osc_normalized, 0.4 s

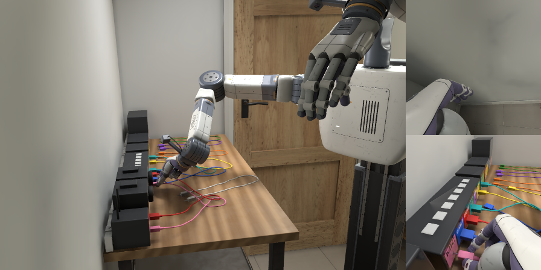R 517 -509 40, 50 -34 -80, -56 -83 0, 3, tips 15 33 125, 16 56 126, 7 45 63, -10 43 56, -22 42 51. L 601 171 433, 0 0 -100, -100 0 0, 96, tips 15 12 123, 21 -106 124, 4 -106 125, -13 -107 122, -28 -104 102. Base. Camera 1104 463 551, -61 -74 -29, -77 64 -2

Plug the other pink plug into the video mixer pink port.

[0.004, -0.001, 0.001, 0.000, 0.000, 0.000, 1.00, 0.007, 0.063, -0.031, 0.016, -0.073, -0.036, 0.000, 0.000, 0.000, 0.000, 0.000, 0.000, 0.000, 0.000, 0.000, 0.000, 0.000, 0.000, 0.000, 0.000, 0.000, -1.00, 0.000, 0.000, 0.000, 0.000, 0.000, 0.000, 0.000, 0.000, 0.000, 0.000, 0.000, 0.000, 0.000, 0.000, 0.000, 0.000, 0.000, 0.000]
